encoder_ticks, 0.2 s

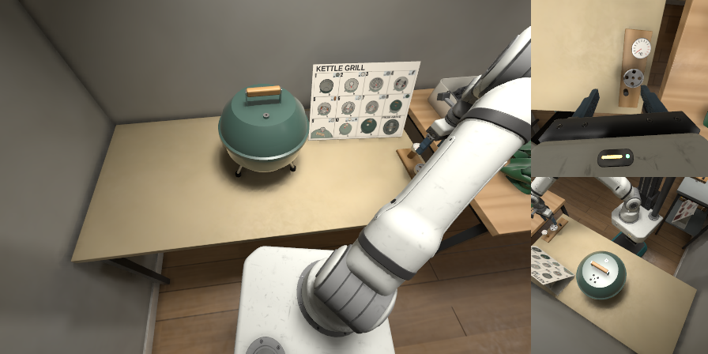R joints 39 40 88 0 52 -58, 530 -379 901, 0 -1 -100, 33 -94 1, 76. Torso joints 472. Camera -6 154 1490, 54 3 -84, 6 -100 0
2490,2507,3046,2047,2635,1384,76,472

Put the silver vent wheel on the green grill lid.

2518,2571,2999,2046,2617,1430,76,472
